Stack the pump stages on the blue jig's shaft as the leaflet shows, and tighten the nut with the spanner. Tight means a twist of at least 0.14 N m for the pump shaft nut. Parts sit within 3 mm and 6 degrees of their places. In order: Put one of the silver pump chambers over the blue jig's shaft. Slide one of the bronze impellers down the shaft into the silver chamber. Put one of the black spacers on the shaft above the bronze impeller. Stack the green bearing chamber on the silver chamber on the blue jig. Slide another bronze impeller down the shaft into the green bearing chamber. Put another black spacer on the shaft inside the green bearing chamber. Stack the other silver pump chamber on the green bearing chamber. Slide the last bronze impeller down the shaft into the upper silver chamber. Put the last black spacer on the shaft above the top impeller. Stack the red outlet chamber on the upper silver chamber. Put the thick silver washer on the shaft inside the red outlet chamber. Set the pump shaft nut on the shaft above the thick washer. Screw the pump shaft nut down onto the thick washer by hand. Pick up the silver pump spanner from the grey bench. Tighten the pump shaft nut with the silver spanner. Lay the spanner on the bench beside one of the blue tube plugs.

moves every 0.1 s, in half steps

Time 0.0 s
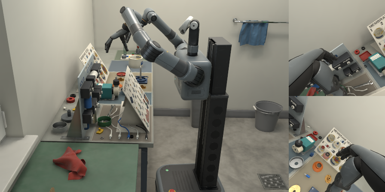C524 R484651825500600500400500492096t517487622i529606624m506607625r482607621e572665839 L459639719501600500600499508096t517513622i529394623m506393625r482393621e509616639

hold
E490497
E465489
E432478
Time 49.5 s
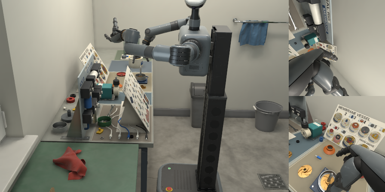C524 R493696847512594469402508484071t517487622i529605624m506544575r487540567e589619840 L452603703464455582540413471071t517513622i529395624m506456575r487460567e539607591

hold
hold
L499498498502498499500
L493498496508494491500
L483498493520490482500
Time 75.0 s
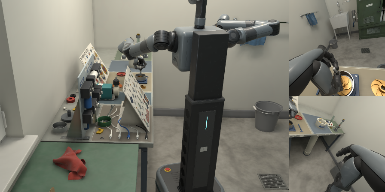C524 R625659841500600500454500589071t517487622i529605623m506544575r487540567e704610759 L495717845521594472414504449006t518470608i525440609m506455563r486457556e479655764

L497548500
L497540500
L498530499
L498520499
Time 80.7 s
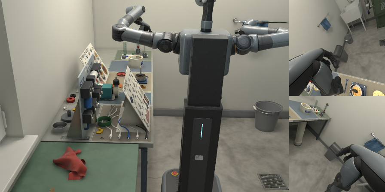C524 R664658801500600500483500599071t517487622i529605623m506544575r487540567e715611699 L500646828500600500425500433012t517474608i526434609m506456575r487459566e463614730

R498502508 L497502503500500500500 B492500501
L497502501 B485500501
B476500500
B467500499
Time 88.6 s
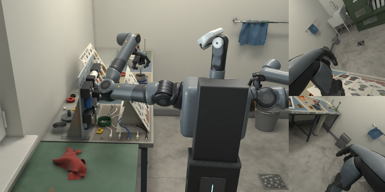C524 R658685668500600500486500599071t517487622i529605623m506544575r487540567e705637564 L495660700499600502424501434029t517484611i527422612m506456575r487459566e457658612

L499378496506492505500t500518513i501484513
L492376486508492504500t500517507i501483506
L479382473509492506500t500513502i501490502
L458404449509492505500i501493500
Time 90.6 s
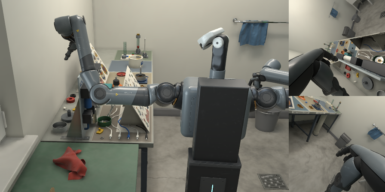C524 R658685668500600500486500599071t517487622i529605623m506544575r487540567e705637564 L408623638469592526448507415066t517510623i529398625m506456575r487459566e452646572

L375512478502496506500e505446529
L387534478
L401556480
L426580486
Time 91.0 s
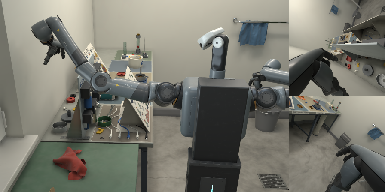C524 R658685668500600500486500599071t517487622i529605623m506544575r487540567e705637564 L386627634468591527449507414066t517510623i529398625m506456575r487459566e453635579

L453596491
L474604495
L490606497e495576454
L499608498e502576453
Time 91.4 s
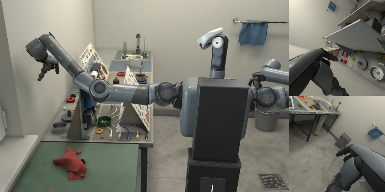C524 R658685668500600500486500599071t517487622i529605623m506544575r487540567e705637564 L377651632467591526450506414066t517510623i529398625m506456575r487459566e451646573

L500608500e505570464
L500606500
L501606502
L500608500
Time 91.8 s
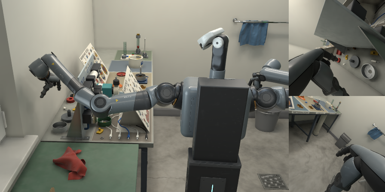C524 R658685668500600500486500599071t517487622i529605623m506544575r487540567e705637564 L377672632467591526450506414066t517510623i529398625m506456575r487459566e453661566

L500606500
L500606500
L500604500
L500600500
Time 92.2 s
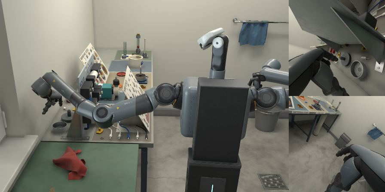C524 R658685668500600500486500599071t517487622i529605623m506544575r487540567e705637564 L377698632467591526449506414066t517510623i529398625m506456575r487459566e456672565

L500592500500498500500
L500568500
L500542500
L500518500
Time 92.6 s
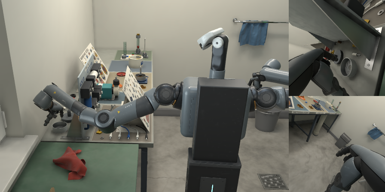C524 R658685668500600500486500599071t517487622i529605623m506544575r487540567e705637564 L377714632467591526450506413066t517510623i529398625m506456575r487459566e458678566

L500504500
hold
hold
L502504509
L503512518
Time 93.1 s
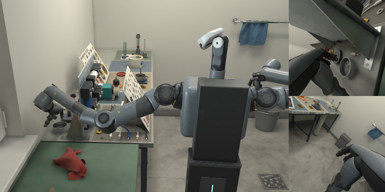C524 R658685668500600500486500599071t517487622i529605623m506544575r487540567e705637564 L377715633467591526450506414066t517510623i529398625m506456575r487459566e458679566

L505518526500498500500
L506522531500496500500
L506524534500496500500
L506524534500496500500
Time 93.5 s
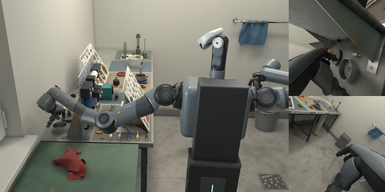C524 R658685668500600500486500599071t517487622i529605623m506544575r487540567e705637564 L378720639466591525452506412066t517510623i529398625m506456575r487459566e458681569

L507524535
L506524534500498500500
L505524529500496500500
L504524525
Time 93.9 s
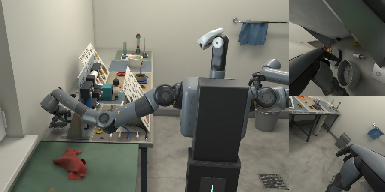C524 R658685668500600500486500599071t517487622i529605623m506544575r487540567e705637564 L379724646466591524454506412066t517510623i529398625m506456575r487459566e459683573

L504528515
L501528504
L500526500
L500520500
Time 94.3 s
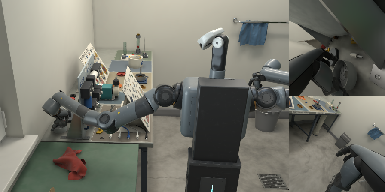C524 R658685668500600500486500599071t517487622i529605623m506544575r487540567e705637564 L380731648466591524454506411066t517510623i529398625m506456575r487459566e460685576

L500512500
hold
hold
Lt500493501i500502500
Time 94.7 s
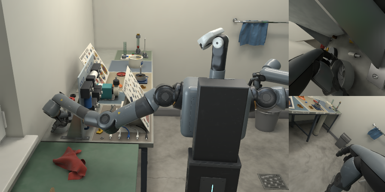C524 R658685668500600500486500599071t517487622i529605623m506544575r487540567e705637564 L380733648466591524454506411066t517510623i529398625m506456575r487459566e460685576

Lt500491501i499505500
hold
Lt500495500i500504500
Lt500496500i500501500
Lt500495498i500500501
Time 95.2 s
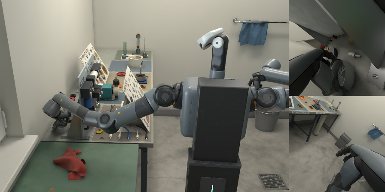C524 R658685668500600500486500599071t517487622i529605623m506544575r487540567e705637564 L380733648466591524454506411054t517500624i528403625m506456575r487459566e460685576

Lt500496499i500502501
Lt500492501i499511501m500500498r500500499
Lt500485502i498521501m500500497r500500497
Lt501479501i498525500
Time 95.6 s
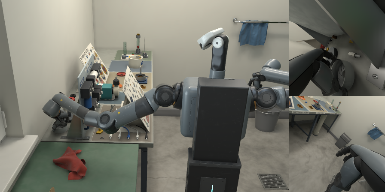C524 R658685668500600500486500599071t517487622i529605623m506544575r487540567e705637564 L380733648466591524454506411052t516499623i528405625m506456573r487459565e460685576

Lt502477500i498522500m500500497r500500497
Lt503475499m500500497r500500497
Lt504476499i498521500m500500497
Li498522500m500500497r500500497
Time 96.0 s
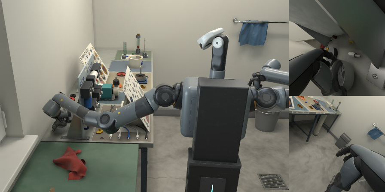C524 R658685668500600500486500599071t517487622i529605623m506544575r487540567e705637564 L380733648465591524454506411050t515497623i528405625m506456569r487459561e460685576

hold
L500496500m500500497r500499497
L500486500
L499472496t504477500m500500497r500499498
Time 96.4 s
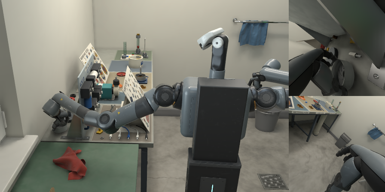C524 R658685668500600500486500599071t517487622i529605623m506544575r487540567e705637564 L380731648466591524454506411050t516498623i528405625m506456566r487458558e460685576

L501454482
L503444468
L503440455m500499498r500499499
L503440448e500482454
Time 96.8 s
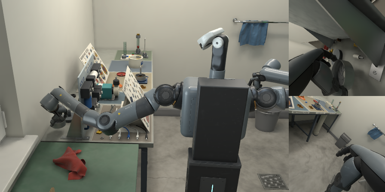C524 R658685668500600500486500599071t517487622i529605623m506544575r487540567e705637564 L380719641465591524455506411051t516498624i528405625m506456564r486458557e459683569

L501440449e500480457
L502434453e499480466
L504420462e497476472
L502404470
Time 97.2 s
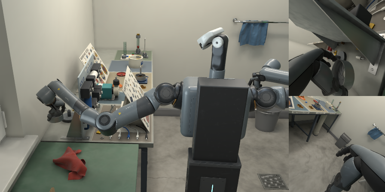C524 R658685668500600500486500599071t517487622i529605623m506544575r487540567e705636564 L380704631465591524455506411051t517498624i528405625m506455563r486457556e459678561

L503390478
L503382485
L504378489
L504376489
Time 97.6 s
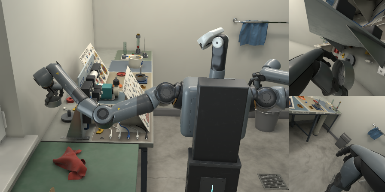C524 R658685668500600500486500599071t517487622i529605623m506544575r487540567e705636564 L381678628465591524455506411051t517498624i528405625m506455563r486457556e456669560

L503376488e485438509
L503378488e484432515
L504378489e489432521
L506378491
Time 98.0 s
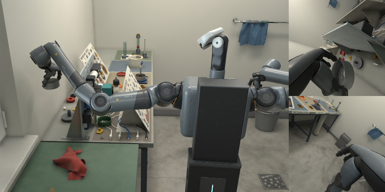C524 R658685668500600500486500599071t517487622i529605623m506544575r487540567e705636564 L381655626465591524455506411051t517498624i528405625m506455563r486457556e453655564

L514378492
L529384498
L557400509
L586420520e501496494
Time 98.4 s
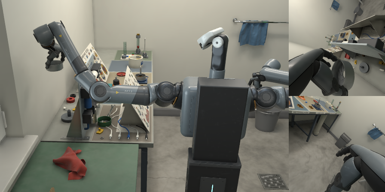C524 R658685668500600500486500599071t517487622i529605623m506544575r487540567e705636564 L390628627465591524455506411051t517498624i528405625m506455563r486457556e452644569

L606450530e501520479
L619476537
L624494543
L624504546
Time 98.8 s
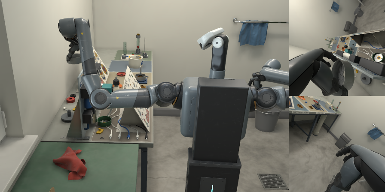C524 R658685668500600500486500599071t517487622i529605623m506544575r487540567e705637564 L412623634464590523455505411051t517498624i528405625m506455563r486457556e452650565

L622510550e503524488
L621514553500502497500e503516490
L619518557e500508497
Re500498500 L617522561e500502503
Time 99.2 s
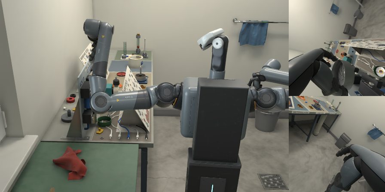C524 R658685668500600500486500599071t517487622i529605623m506544575r487540567e705637564 L441627647465591523455505411051t517498624i528405625m506455563r486457556e453654563

L614526566e498498507
L611530569e497486510
L609534570
L608534571
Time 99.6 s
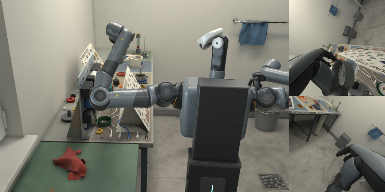C524 R658685668500600500486500599071t517487622i529605623m506544575r487540567e705637564 L465633662465591523455505411051t517498624i528405625m506455563r486457556e452650566

L606536572
L606536572
L608536571
L605534568
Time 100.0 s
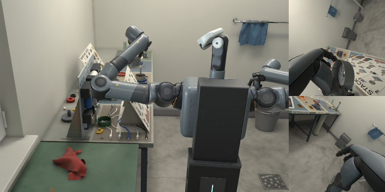C524 R658685668500600500486500599071t517487622i529605623m506544575r487540567e705637564 L485640676465591523455505411051t517498624i528405625m506455563r486457556e452640576

L596532563
L583528555
L559520541
L535510523
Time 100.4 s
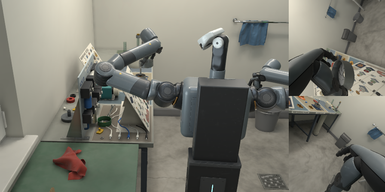C524 R658685668500600500486500599071t517487622i529605623m506544575r487540567e705637564 L503647689465591523455505411051t517498624i528405625m506455563r486457556e455629587

L515504509
hold
hold
L500498500
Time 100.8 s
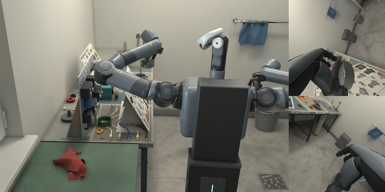C524 R658685668500600500486500599071t517487622i529605623m506544575r487540567e705637564 L504647689465591524455506411051t517498624i528405625m506455563r486457556e455628589

hold
B499500503
B498500509
B496500517
B494500525
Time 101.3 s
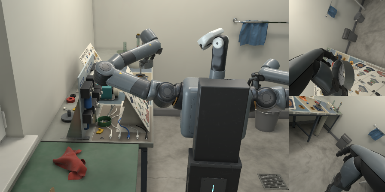C524 R655685669500600500484500599071t517487622i529605623m506544575r487540567e705637566 L501647687464591523457506410051t517498624i528405625m506455563r486457556e455628585

L498498497 B493500532
R497498500 B492500537
B490500542
B488499548
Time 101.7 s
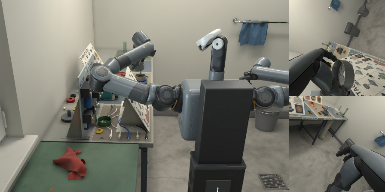C524 R643685673500600500473500596071t517487622i529605623m506544575r487540567e704637576 L487647674462591519467506406051t517498624i528405625m506455563r486457556e452628568

B487499554
L500496496 B486499559
R499500498 B485499563
B483499567
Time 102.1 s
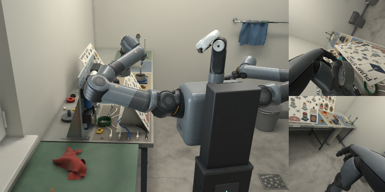C524 R621685677500600500457500590071t517487622i529605623m506544575r487540567e699637592 L468647650460591512484506401051t517498624i528405625m506455563r486457556e453628539

B482499571
B482499575
L501496496 B482499579
L500498498 B481498581
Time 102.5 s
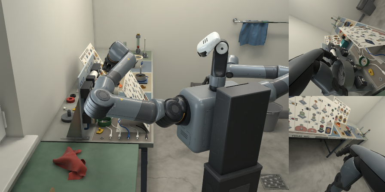C524 R594685675500600500438500578071t517487622i529605623m506544575r487540567e689637610 L451647615458591503507506400051t517498624i528405625m506455563r486457556e461628504

R500500500 B480498583
B480498583
B480498583
B479498583
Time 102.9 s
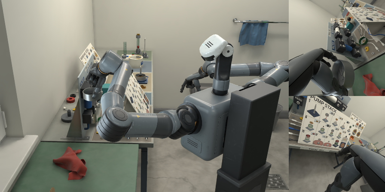C524 R568685669500600500422500562071t517487622i529605623m506544575r487540567e672636628 L442647578458591493528506404051t517498624i528405625m506455563r486457556e479628467

B479498583
B480498582
B481498581
B481498578
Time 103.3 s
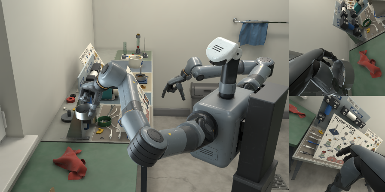C524 R538685651500600500407500538071t517487622i529605623m506544575r487540567e652636641 L443647529462591482554506416051t517498624i528405625m506455563r486457556e506628436

B482498575
B482498572
B483498569
B484498565
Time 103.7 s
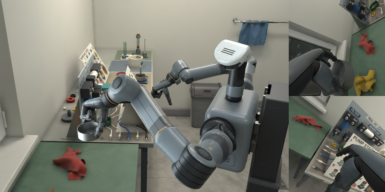C524 R519685632500600500401500516071t517487622i529605623m506544575r487540567e632636648 L453647491467591474572506431051t517498624i528405625m506455563r486457556e536628415

B486498561
L500498503 B487499556
B488499550
B489499545
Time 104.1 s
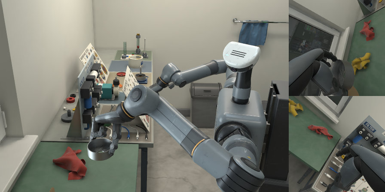C524 R507685615500600500400500498071t517487622i529605623m506544575r487540567e616636650 L467647465472591468583506444051t517498624i528405625m506455563r486457556e561628404

R503500503 B490499541
L500498503 B492499535
B494499528
B495499521
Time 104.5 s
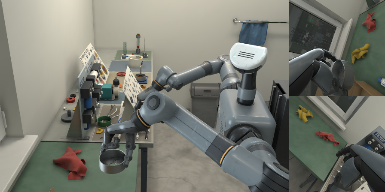C524 R502685603500600500401500488071t517487622i529605623m506544575r487540567e606637650 L478647450476591466588506453051t517498624i528405625m506455563r486457556e578628400

R500500503 B497499514
L500498503 B499499508
hold
L500498503
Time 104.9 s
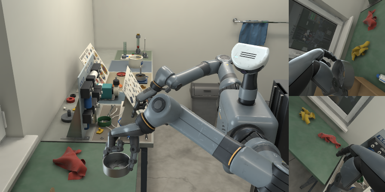C524 R501685601500600500401500485071t517487622i529605623m506544575r487540567e604637649 L480647447477591465589506456051t517498624i528405625m506455563r486457556e582628399

hold
hold
hold
hold
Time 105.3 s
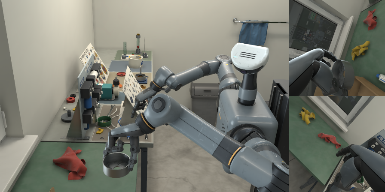C524 R500685600500600500401500485071t517487622i529605623m506544575r487540567e604637649 L481647446477591465590506456051t517498624i528405625m506455563r486457556e582628399

hold
B500500500 E499500
E487500
E463501
E433502
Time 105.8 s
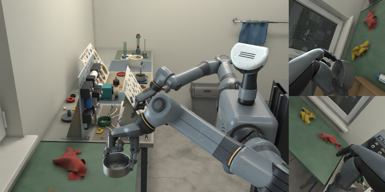C524 R500685600500600500401500485071t517487622i529605623m506544575r487540567e604637649 L481647446477591465590506456051t517498624i528405625m506455563r486457556e582628399

E403502
E377503
E356503
E344503
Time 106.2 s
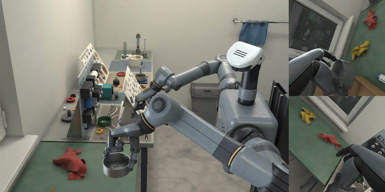C524 R500685600500600500401500485071t517487622i529605623m506544575r487540567e604637649 L481647446477591465590506456051t517498624i528405625m506455563r486457556e582628399

E340503
E344504
E357503
E378503
